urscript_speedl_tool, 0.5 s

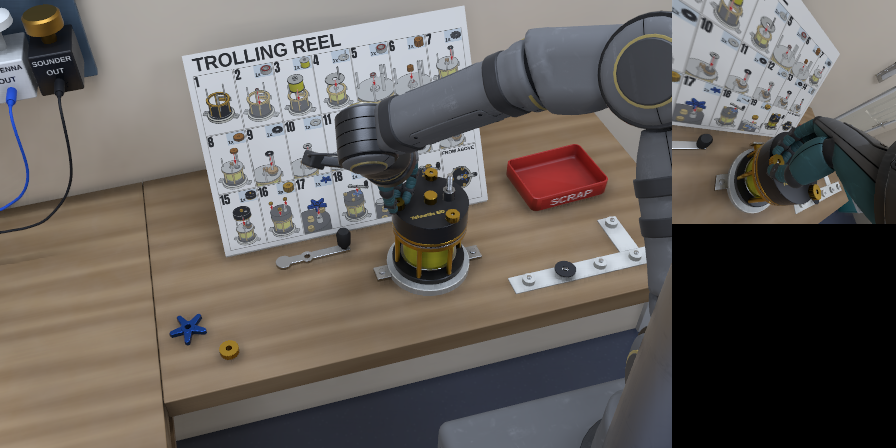R 42 697 739, 0 100 0, 48 0 88, 10, tips 13 28 104, 20 51 105, 5 51 105. Base. Camera 1658, -4 70 71, 100 6 0

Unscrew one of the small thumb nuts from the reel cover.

speedl(in_tool([-0.001, -0.004, 0.002, 0.02, -0.01, -1.87]), a=5)
rq_move(255)
set_thumb([0.000, 0.000, 0.000])
set_index([0.000, 0.000, 0.000])
set_middle([0.000, 0.000, 0.000])
set_base([0.000, 0.000, 0.000])
